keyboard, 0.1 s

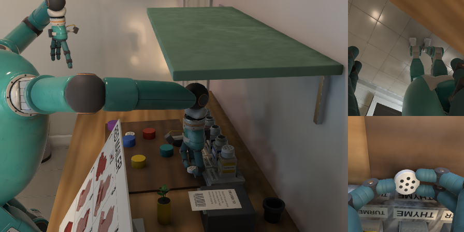R 55 594 969, -1 100 2, -29 -2 96, 23, tips 0 -21 127, 12 20 131, -12 20 131. L -457 422 1552, 0 100 1, 60 1 -80, 126, tips 0 75 145, 12 -74 147, -12 -74 147. Base. Camera 617, 0 40 92, 100 0 0

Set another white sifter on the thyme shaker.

R> a2 r9 s1 q5 x15 index 0 1 0 middle 0 1 1
